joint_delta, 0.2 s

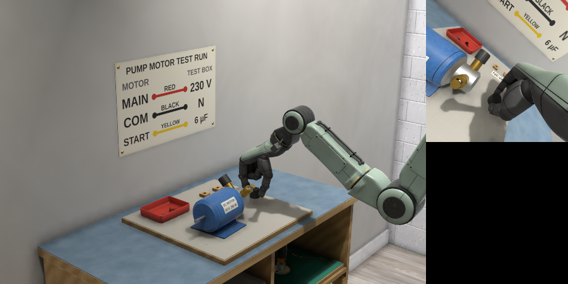R joints 10 18 107 -1 -88 1, 661 -83 66, 0 0 -100, 98 -19 0, 12, tips 20 34 148, 21 77 150, 8 53 84, -13 49 75. Torso joints 609. Base. Camera 37 1484 751, 42 -86 -30, -90 -44 0

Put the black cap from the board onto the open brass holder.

R506509556530454446488t501509498i501492498m500500496r500500498 B500500500
